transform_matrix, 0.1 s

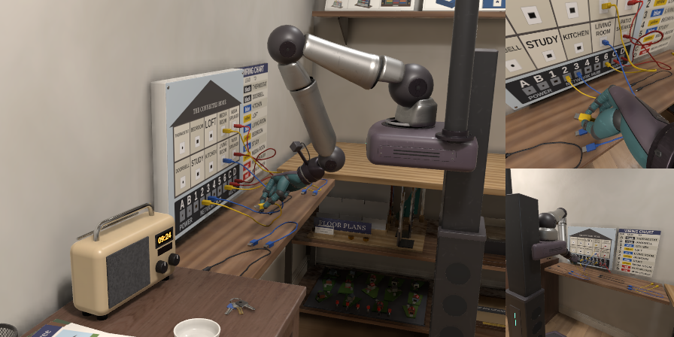R 447 49 125, 47 47 -75, 71 -70 1, 2, tips 16 34 124, 16 58 125, 7 45 63, -10 43 56, -22 42 51. Base. Camera -43 1598 624, 31 -92 -24, -95 -33 1
matrix: 0.521 0.712 0.470 0.447 0.534 -0.702 0.471 0.049 0.666 0.006 -0.746 0.125; gripper: 0.002; thumb: 0.016 0.034 0.124; index: 0.016 0.058 0.125; middle: 0.007 0.045 0.063; ring: -0.010 0.043 0.056; little: -0.022 0.042 0.051
base: 0.000 0.000 0.000

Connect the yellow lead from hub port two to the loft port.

matrix: 0.623 0.543 0.562 0.464 0.407 -0.840 0.360 0.028 0.668 0.004 -0.744 0.177; gripper: 0.000; thumb: 0.020 0.064 0.111; index: 0.022 0.029 0.111; little: -0.021 0.041 0.052
